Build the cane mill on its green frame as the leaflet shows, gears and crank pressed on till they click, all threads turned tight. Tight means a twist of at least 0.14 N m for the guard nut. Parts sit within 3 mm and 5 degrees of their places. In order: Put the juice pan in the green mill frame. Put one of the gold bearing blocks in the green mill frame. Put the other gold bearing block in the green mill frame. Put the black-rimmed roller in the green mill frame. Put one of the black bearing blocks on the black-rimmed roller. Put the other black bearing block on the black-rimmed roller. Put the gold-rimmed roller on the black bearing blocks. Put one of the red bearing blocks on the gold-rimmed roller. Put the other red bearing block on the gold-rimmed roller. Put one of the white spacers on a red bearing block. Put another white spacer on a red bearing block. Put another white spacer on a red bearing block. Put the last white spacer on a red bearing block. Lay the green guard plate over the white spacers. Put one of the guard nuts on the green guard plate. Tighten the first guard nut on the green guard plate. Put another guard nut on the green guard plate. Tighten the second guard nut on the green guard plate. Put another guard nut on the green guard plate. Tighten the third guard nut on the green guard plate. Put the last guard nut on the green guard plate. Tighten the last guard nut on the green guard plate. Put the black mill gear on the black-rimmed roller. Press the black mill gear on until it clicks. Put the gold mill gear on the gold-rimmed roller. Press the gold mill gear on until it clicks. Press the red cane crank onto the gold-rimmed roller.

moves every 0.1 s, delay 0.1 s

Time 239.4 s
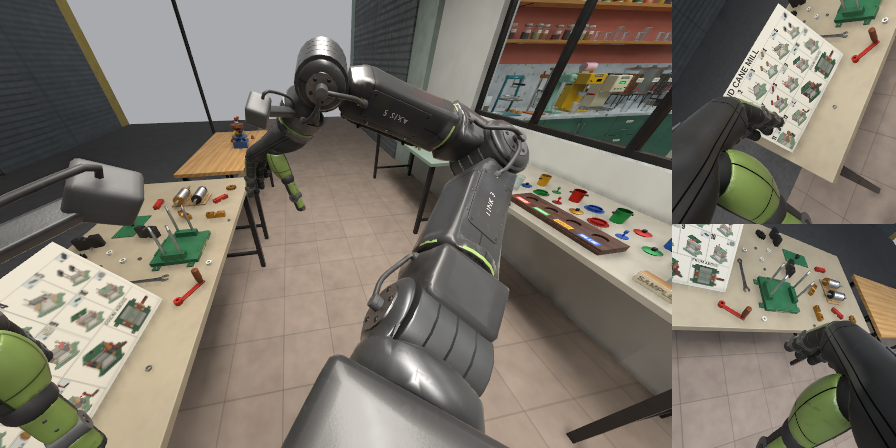C536 R469556340501600500411501546096t515488623i521606624m504606625r487607622l472604602e560536338 L440558262500600500589500454096t515512623i521394624m504394625r487393622l472396602e410508194 E438536

B512449582
B513448583
B513448584
B513448583
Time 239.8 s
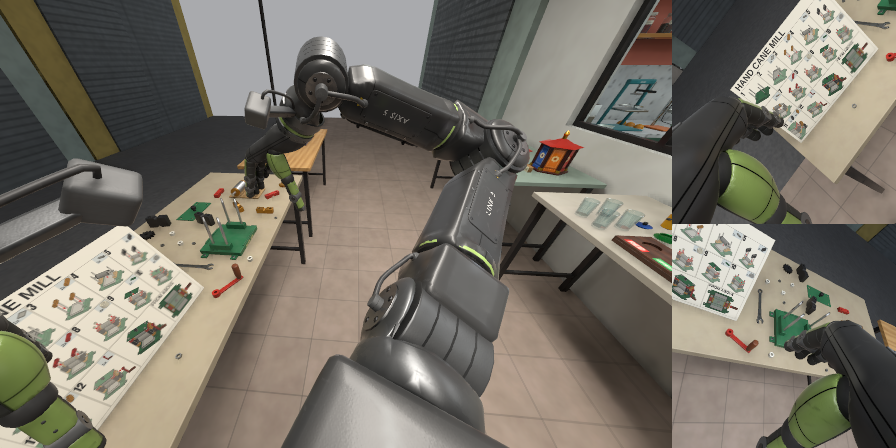C536 R469556340501600500411501546096t515488623i521606624m504606625r487607622l472604602e560536338 L440558262500600500589500454096t515512623i521394624m504394625r487393622l472396602e410508193 E438536

B513449581
B513450580
B512451579
B511453576
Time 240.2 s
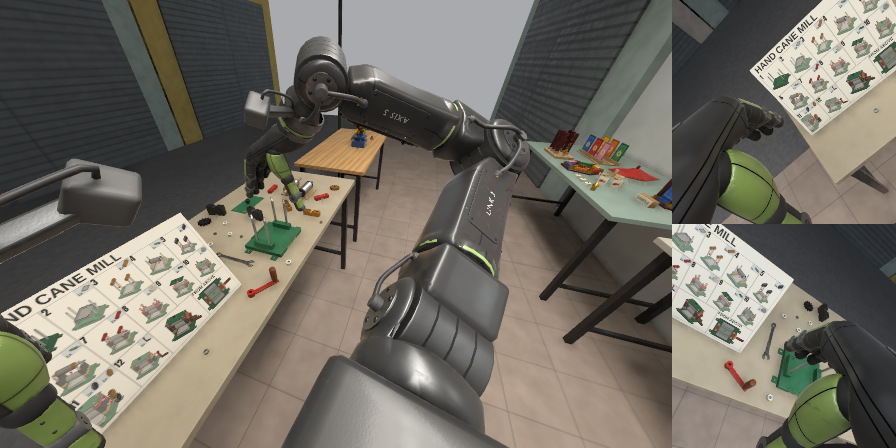C536 R469556340501600500411501546096t515488623i521606624m504606625r487607622l472604602e560535338 L440558261500600500589500454096t515512623i521394624m504394625r487393622l472396602e410508193 E438536

B511455573
B510457570
B510459565
B509462562
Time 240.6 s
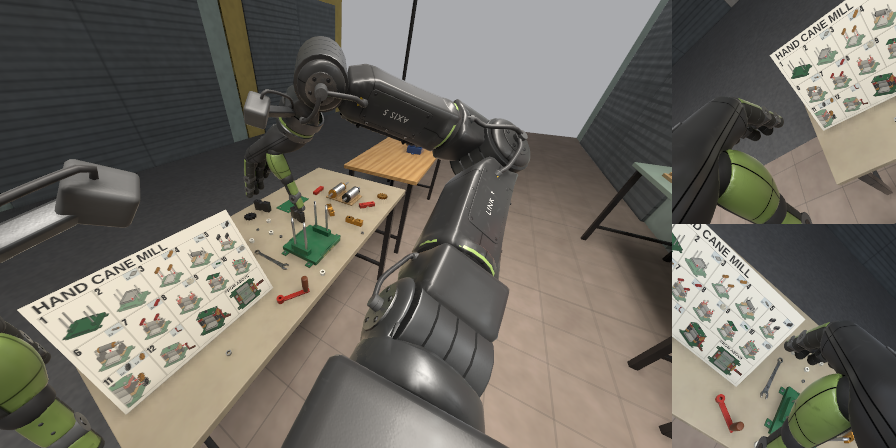C536 R469556339501600500411501546096t515488623i521606624m504606625r487607622l472604602e560535337 L440558261500600500589500454096t515512623i521394624m504394625r487393622l472396602e410508192 E438536

B508465557
B507468551
B506471545
B505475540
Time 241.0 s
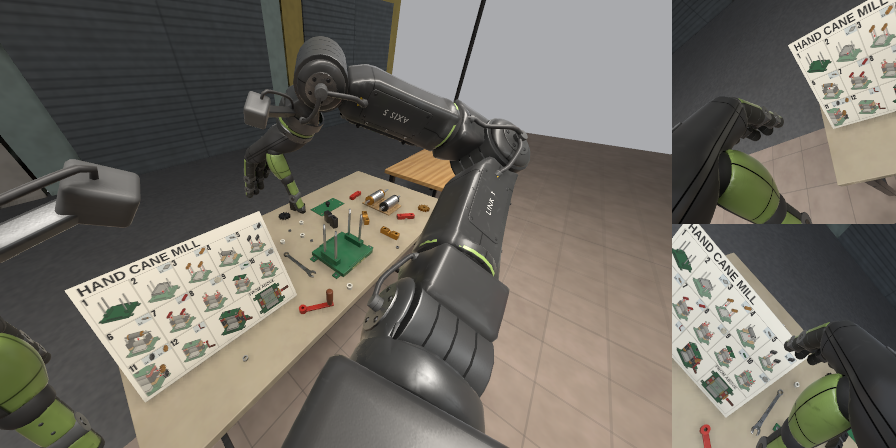C536 R469556339501600500411501546096t515488623i521606624m504606625r487607622l472604602e560535337 L440558261500600500589500454096t515512623i521394624m504394625r487393622l472396602e410508192 E438536

B504479535
B503482528
B503486521
B502491515
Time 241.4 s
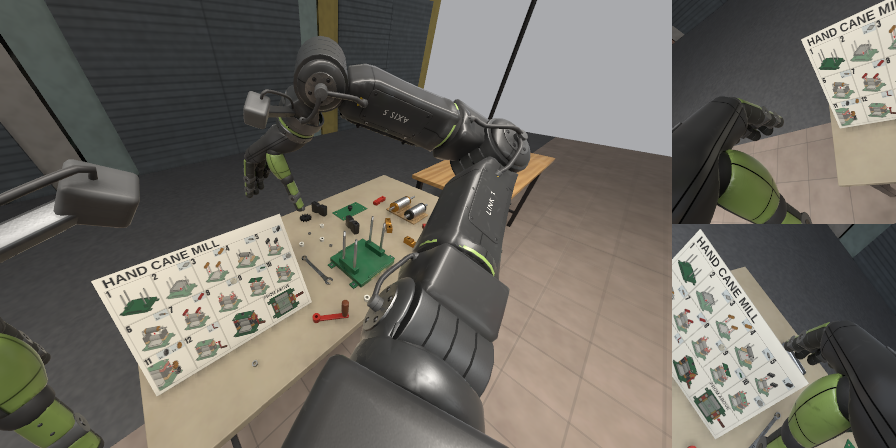C536 R469556339501600500411501546096t515488623i521606624m504606625r487607622l472604602e561535337 L440558261500600500589500454096t515512623i521394624m504394625r487393622l472396602e411508192 E438536

B501495508
hold
hold
hold
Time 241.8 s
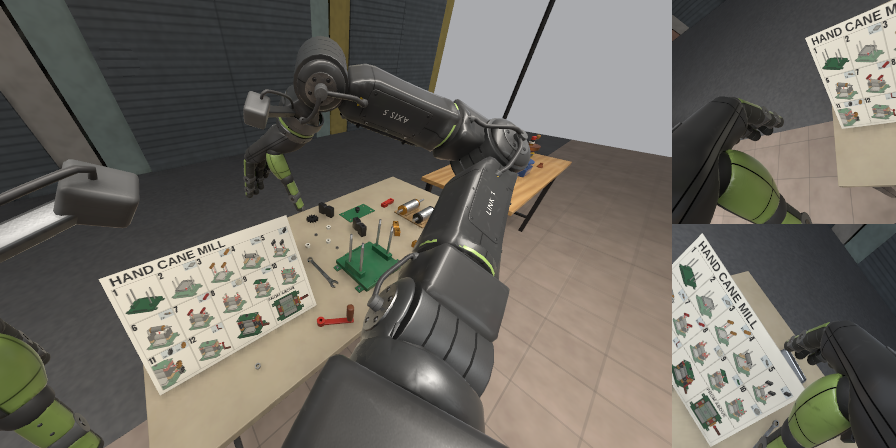C536 R469556339501600500411501546096t515488623i521606624m504606625r487607622l472604602e561535337 L440558261500600500589500454096t515512623i521394624m504394625r487393622l472396602e411508192 E438536

hold
hold
hold
hold
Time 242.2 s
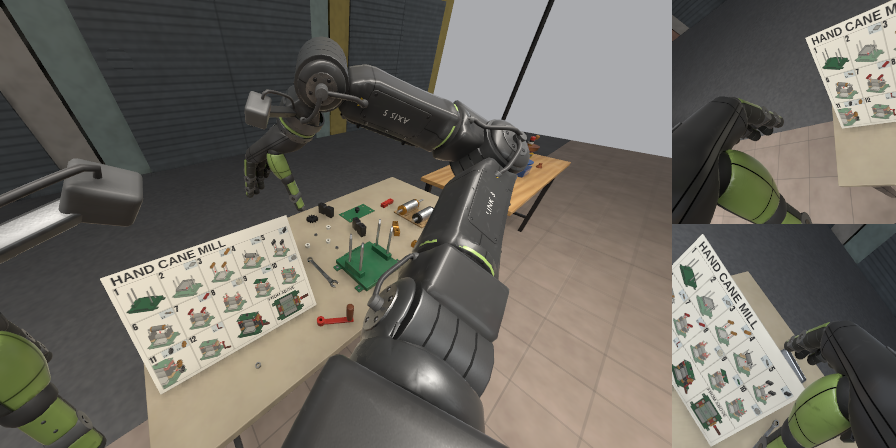C536 R469556340501600500411501546096t515488623i521606624m504606625r487607622l472604602e561536338 L440558262500600500589500454096t515512623i521394624m504394625r487393622l472396602e411508193 E438536

hold
E501500
E516505
E544514
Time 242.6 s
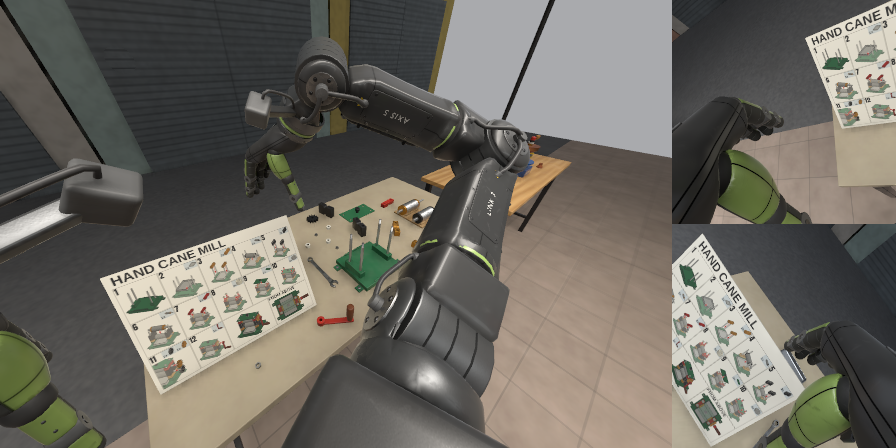C536 R470556340501600500412501547096t515488623i521606624m504606625r487607622l472604602e561536338 L440558262500600500589500454096t515512623i521394624m504394625r487393622l472396602e411508194 E438536

E577525
E600532
E605534
E590529
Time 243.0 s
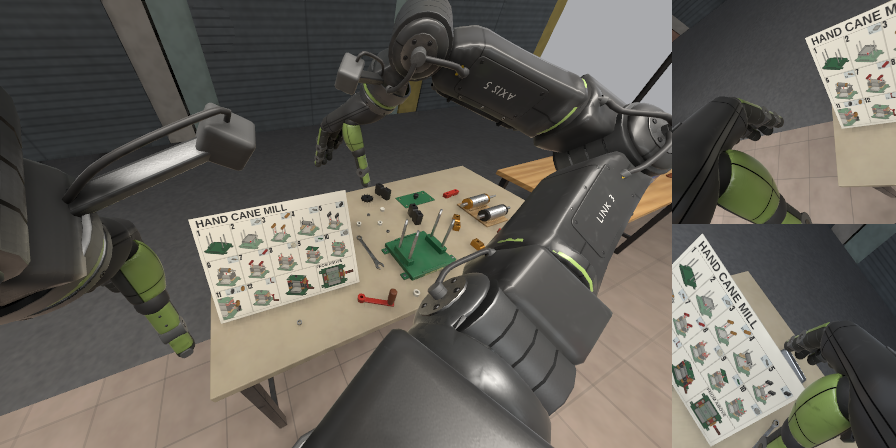C542 R508553344501600500431501572096t515488623i521606624m504606625r487607622l472604602e594533312 L455556279500600500569500428096t515512623i521394624m504394625r487393622l472396602e405505224 E457542

E559519
hold
hold
hold
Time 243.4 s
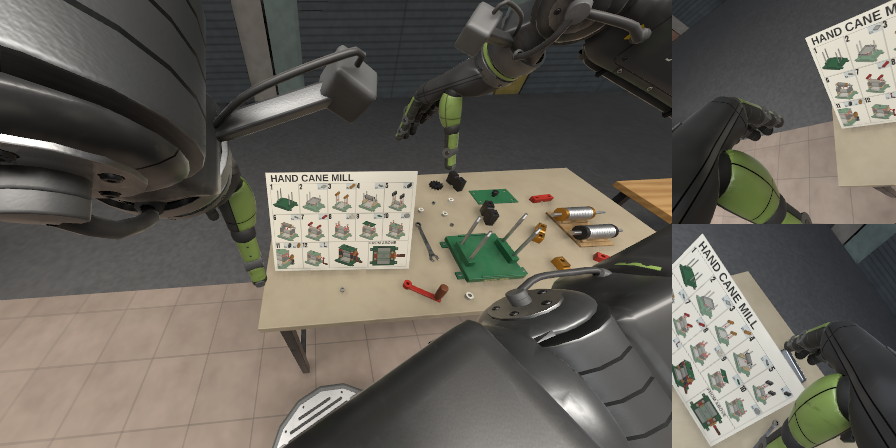C547 R538551338501600499452501588096t515488623i521606624m504606625r487607622l472604602e613531286 L470554289500600500549500413096t515512623i521394624m504394625r487393622l472396602e408503248 E472547

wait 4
Lr500501500
Li501500500m501500500r500518501l500505503
Li502500500r501547490l503533506
Li502500500m502500500r502562461l507560489
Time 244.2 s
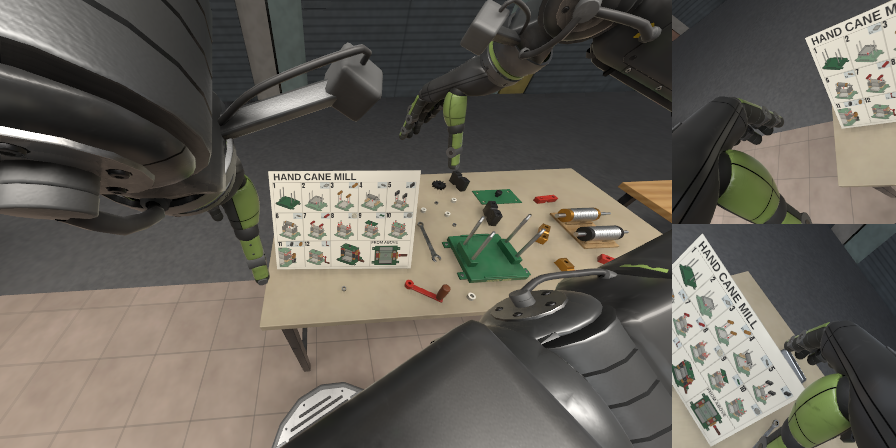C547 R539551338501600499452501588096t515488623i521606624m504606625r487607622l472604602e614531285 L471554289500600500548500412096t515512623i522395624m505394625r488405623l472400604e408503249 E472547

Lr502543450l507556460
Lr501516458l502528455
Lr501502481l501505473
Ll501499492
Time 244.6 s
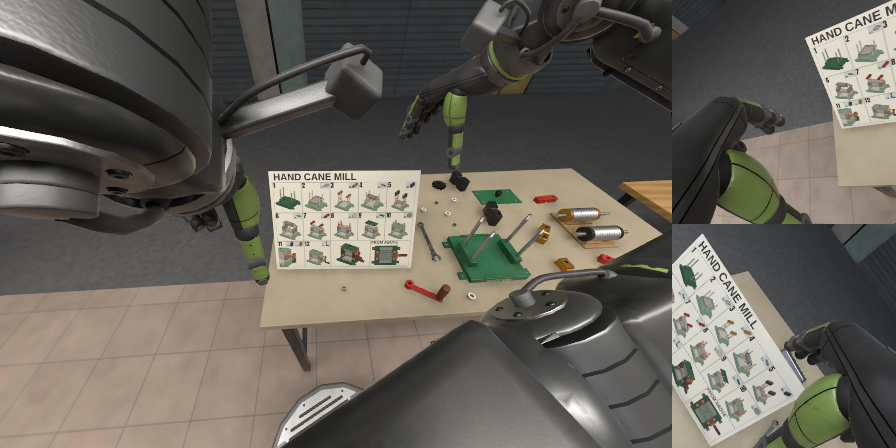C547 R539551338501600499452501588096t515488623i521606624m504606625r487607622l472604602e614531285 L471554289500600500548500412096t515512623i523394624m506394625r490459570l478462566e408503249 E472547

R499500500500501500500 L498501500t500496501i500506501m500505500r500500498l501500495
R493509507500510500500 L488511506t500488501i500515501m500512500r500500499
R485520515500521500500 L475524513t500488501i501514501m500512500
R478529522500530500500 L463534519t500487500i501511500m500512500
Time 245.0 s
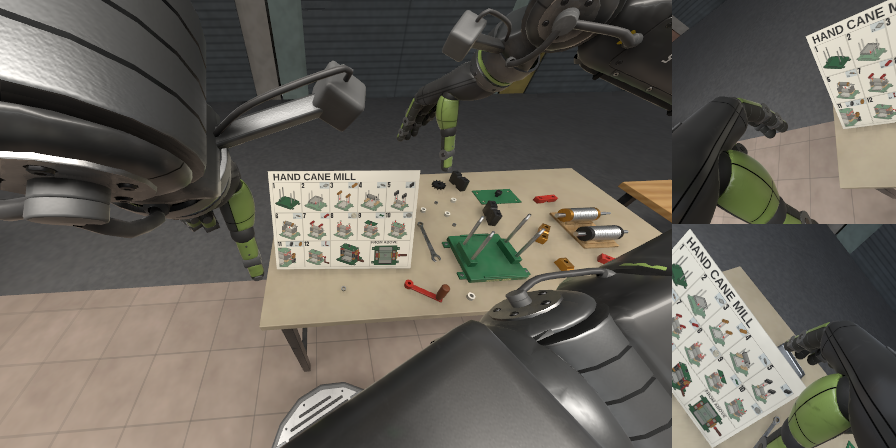C547 R537554340500600499462501593096t515488623i521606624m504606625r487607622l472604602e612528285 L467557291500600500548500412085t515504624i523406626m506402625r490460566l479461560e406505249 E472547

R474533526501534500500 L458539523t500488500i500511500m500512500
R478528522501529500500 L465533519t500487500i500511500m500512500
R485520515501520501500 L477523513t500487500i500511500m500512500
R494509507501511501500 L491510505t500489500i500512500m500512500
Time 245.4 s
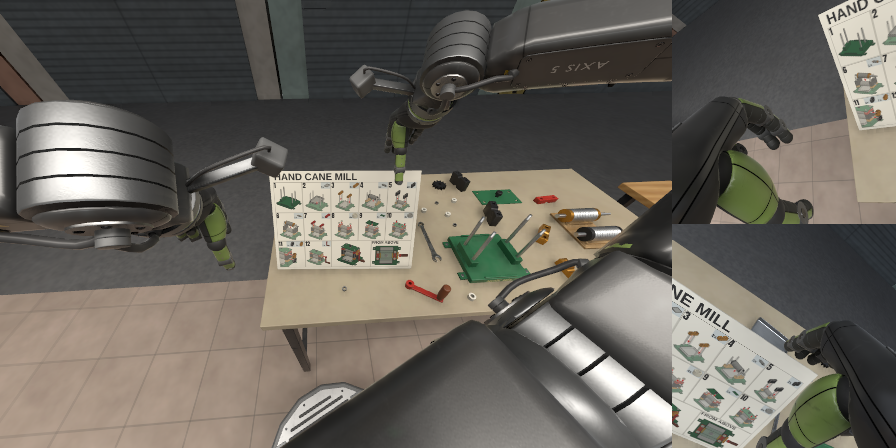C547 R528567350501600499506500600096t515488623i521606624m504606625r487607622l472604602e597506290 L453573300501600499548499412055t515489624i524420626m506417625r490460566l479461560e396517248 E472547

Lt500490500i500513500m500512500
R502499498 Lt500491500i500506500m500512500
R501499498 Lt500491500i500505500m500505500
Lt500497500m500504500
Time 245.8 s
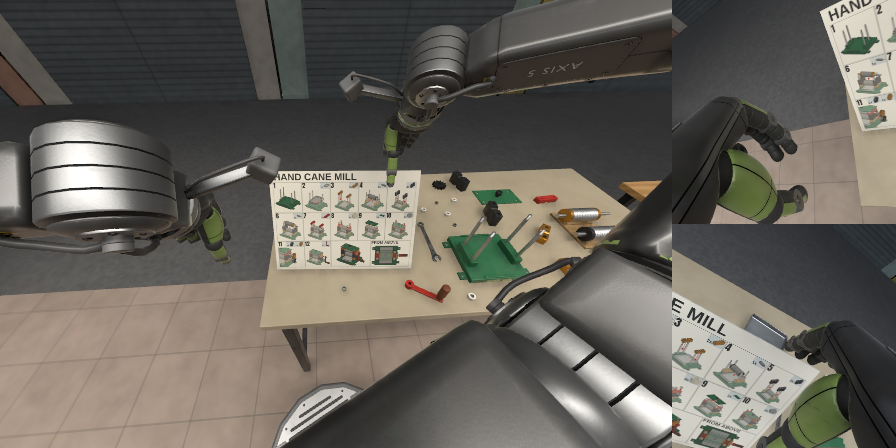C547 R527569352500600500512500599096t515488623i521606624m504606625r487607622l472604602e591503292 L451574301500600500548500412029t515476624i524432626m506432626r490460566l479461560e393519248 E472547

L498500500i500502500m500501500
R498498499 L498500500t500493498i499505498m500505498r500500499
R498497497 L498499499t500497499i500502499m500502499
Lt500499500i500499500m500499500r500499500
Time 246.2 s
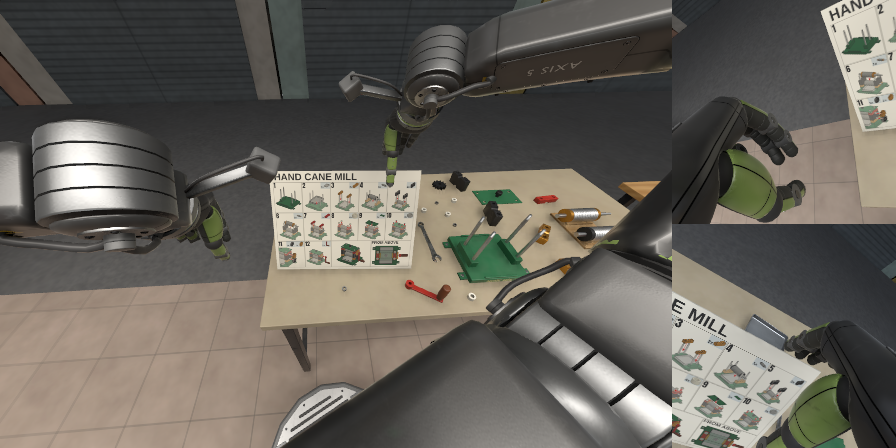C547 R527568352500600500512500599096t515488623i521606624m504606625r487607622l472604602e591503292 L451574301500600500548500412019t515471624i523437625m506436624r490460566l479461560e393520248 E472547

Lm500498501r500500501
hold
R499499499
hold
B500497500
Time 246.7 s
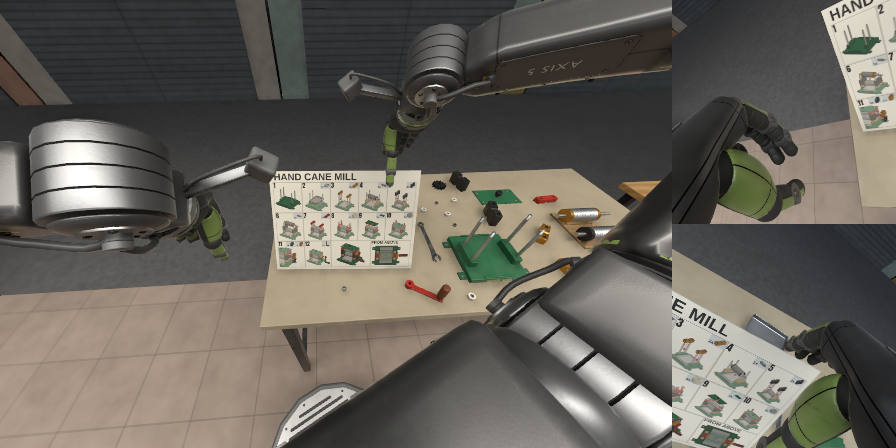C547 R527568351500600500512500599096t515488623i521606624m504606625r487607622l472604602e591503292 L450574301500600500548500412022t515472624i524435625m506435625r490460566l479461559e393520248 E472547

B500492500
B499487500
B499482500
B499477501
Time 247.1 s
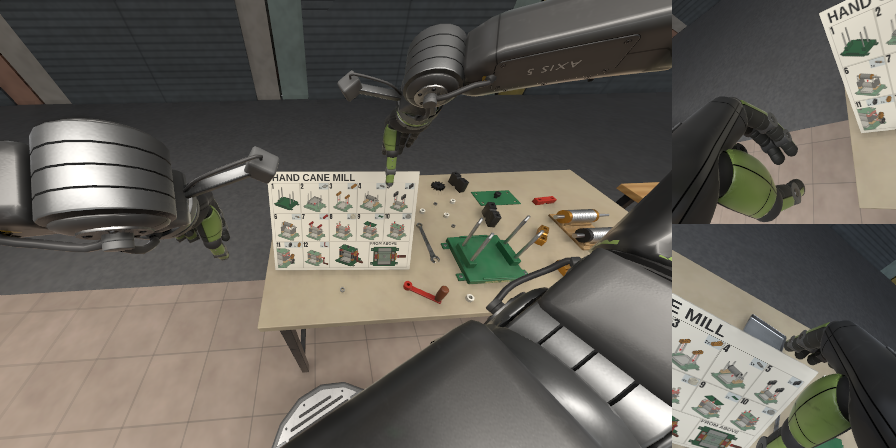C547 R527568351501600500512500599096t515488623i521606624m504606625r487607622l472604602e592503293 L451574301500600500548500413022t515472624i524435625m506434625r490460566l479461559e394520248 E472547

B500473501
B499469500
B499465500
B499461501
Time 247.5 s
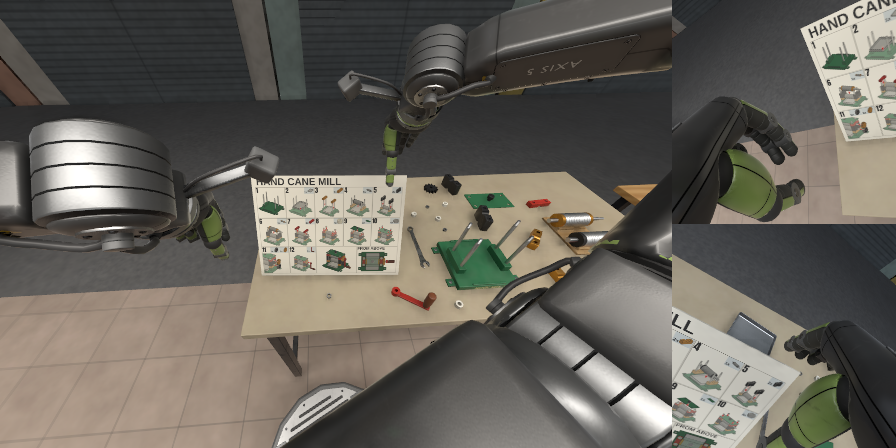C547 R527568351501600500512500599096t515488623i521606624m504606625r487607622l472604602e591503293 L451574301500600500548500412022t515472624i524435625m506435625r490460566l479461559e393520248 E472547

B499457501
B498453501
B498451501
B498448501
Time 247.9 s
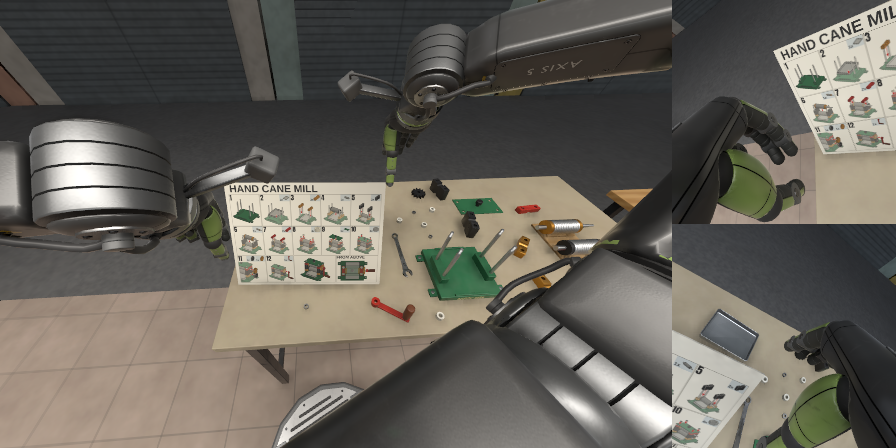C547 R527568351501600500512500599096t515488623i521606624m504606625r487607622l472604602e591503293 L451574301500600500548500412022t515472624i524435625m506435625r490460566l479461559e393520248 E472547

B499446501
B499443501
B498441501
B498440501
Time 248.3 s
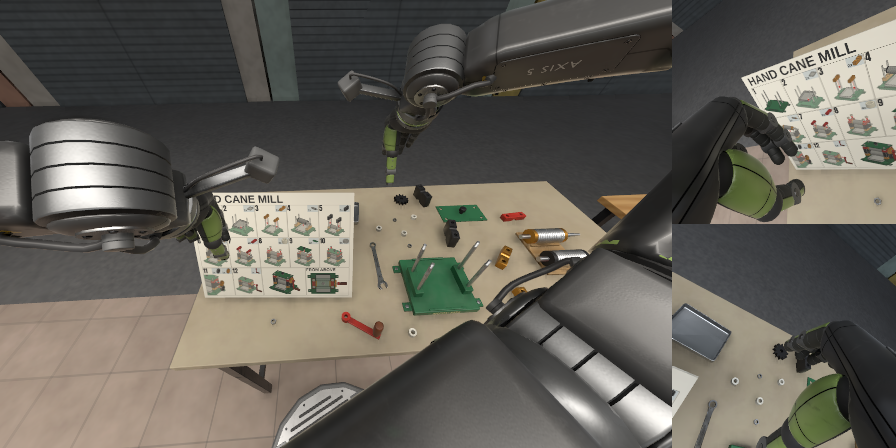C547 R527568352500600500512500599096t515488623i521606624m504606625r487607622l472604602e591503293 L451574301500600500548500412022t515472624i524435625m506435625r490460566l479461559e393520248 E472547

B498439501
B498439501
B498438501
B498438501
